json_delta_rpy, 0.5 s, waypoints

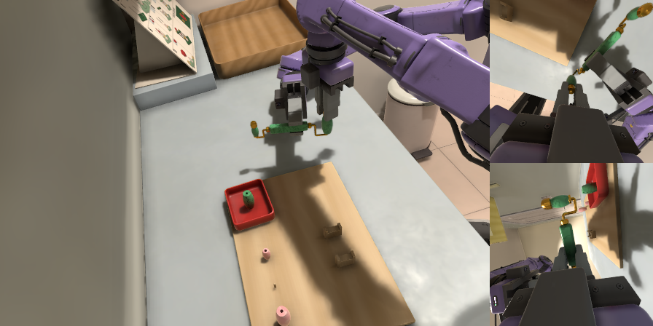R 541 51 109, -7 100 -2, 0 -2 -100, 19. L 475 50 145, 0 -1 -100, 55 -83 1, 14. Base. Camera 476 623 604, 23 -67 -71, -97 -15 -18

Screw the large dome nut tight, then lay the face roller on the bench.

{"right": {"position": {"x": -1.0, "y": 0.4, "z": 0.4}, "rotation": {"roll": 0.0, "pitch": -0.1, "yaw": 0.8}, "grip": 0.00}, "left": {"position": {"x": 0.0, "y": -0.4, "z": -0.1}, "rotation": {"roll": 0.0, "pitch": 0.0, "yaw": -1.1}, "grip": 0.50}, "base": {"forward": 0.2, "left": 0.0, "turn_left": 0.0}}
